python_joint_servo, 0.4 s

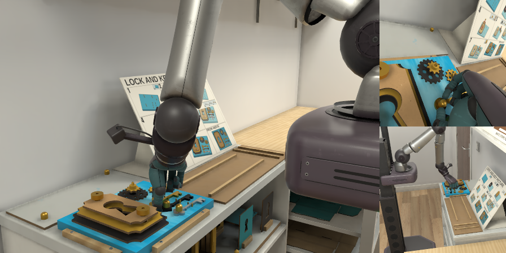R joints 6 56 24 124 64 -53 -9, 452 27 21, 8 6 -99, 64 -77 0, 9, tips 18 30 106, 18 64 108, 6 44 73, -10 40 64, -21 40 57. Torso joints 791. Base. Camera 7 582 346, 53 -82 -22, -84 -55 0
arm.servo_j([0.101, 0.969, 0.427, 2.158, 1.121, -0.924, -0.161])
arm.gripper.move(0.009)
arm.move_thumb(0.018, 0.030, 0.106)
arm.move_index(0.018, 0.064, 0.108)
arm.move_middle(0.006, 0.044, 0.073)
arm.move_ring(-0.010, 0.040, 0.064)
arm.move_little(-0.021, 0.040, 0.057)
torso.move(0.791)
base.move(0.000, 0.000, 0.000)

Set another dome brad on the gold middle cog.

arm.servo_j([0.098, 0.838, 0.469, 2.151, 1.287, -0.884, -0.310])
arm.gripper.move(0.011)
arm.move_thumb(0.018, 0.028, 0.106)
arm.move_index(0.018, 0.065, 0.108)
arm.move_ring(-0.010, 0.040, 0.066)
arm.move_little(-0.021, 0.039, 0.059)
